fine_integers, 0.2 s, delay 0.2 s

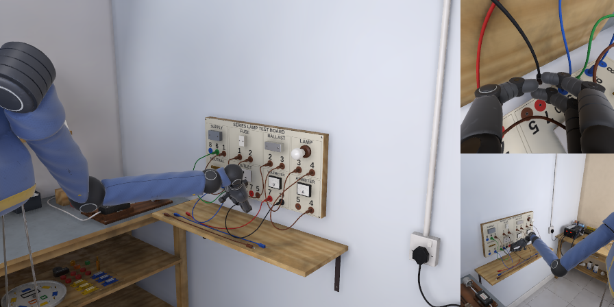R 963 -497 907, 72 12 -68, 40 72 56, 0, tips 0 -10 160, 15 16 162, -15 -1 158. Base. Camera -831 -1059 1577, 92 31 -24, 32 -95 -1
96313,-49660,90664,8144,22302,5119,0,0,-951,15979,1517,1571,16177,-1517,-53,15820,0,0,0

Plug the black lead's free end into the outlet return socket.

96827,-49600,91186,9347,20634,8201,0,0,431,14988,1517,54,15379,-1517,-635,15344,3,4,3
